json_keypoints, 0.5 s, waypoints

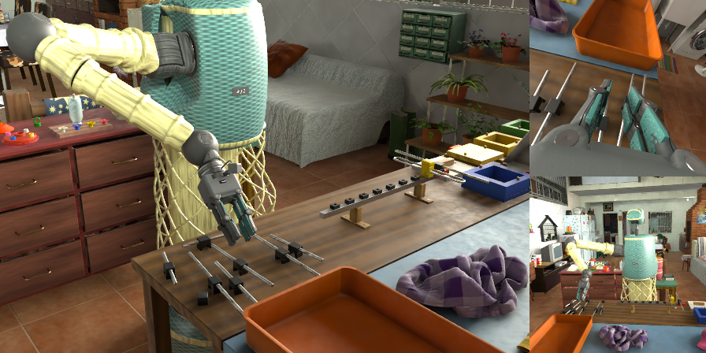R 824 -334 115, 77 5 -64, 6 -100 0, 29. Base. Camera 1850 -866 706, -80 47 -37, 50 87 0
{"arm": {"points": [732.2, -340.3, 192.2, 822.5, -309.9, 115.2, 825.6, -359.0, 115.1]}, "base": [0.0, 0.0, 0.000]}

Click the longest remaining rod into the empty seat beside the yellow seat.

{"arm": {"points": [745.5, -419.1, 165.9, 836.7, -389.5, 89.7, 839.3, -438.6, 89.7]}}
